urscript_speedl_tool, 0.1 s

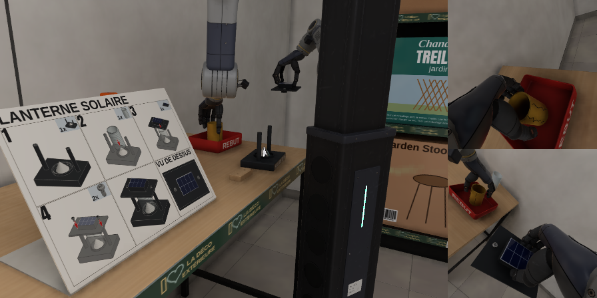R 256 126 1476, 0 100 0, -95 0 32, 44, tips 15 15 124, 20 74 125, 4 74 125, -12 74 121, -28 70 110. L -33 281 1328, 0 100 0, 33 0 -94, 74, tips 15 -2 124, 21 -91 125, 4 -91 126, -12 -92 122, -28 -94 107. Base. Camera 352, 0 26 96, 100 0 0

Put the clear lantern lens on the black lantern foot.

speedl(in_tool([0.000, 0.000, 0.000, 0.00, 0.00, 0.00]), a=5) # right
rq_move(177) # right
set_thumb([0.000, 0.000, 0.000]) # right
set_index([0.000, 0.000, 0.000]) # right
set_middle([0.000, 0.000, 0.000]) # right
set_ring([0.000, 0.000, 0.000]) # right
set_little([0.000, 0.000, 0.000]) # right
speedl(in_tool([0.000, 0.003, -0.081, 0.00, 0.00, 0.00]), a=5) # left
rq_move(58) # left
set_thumb([0.000, 0.000, 0.000]) # left
set_index([0.000, 0.000, 0.000]) # left
set_middle([0.000, 0.000, 0.000]) # left
set_ring([0.000, 0.000, 0.000]) # left
set_little([0.000, 0.000, 0.000]) # left
set_base([0.000, 0.000, 0.00])
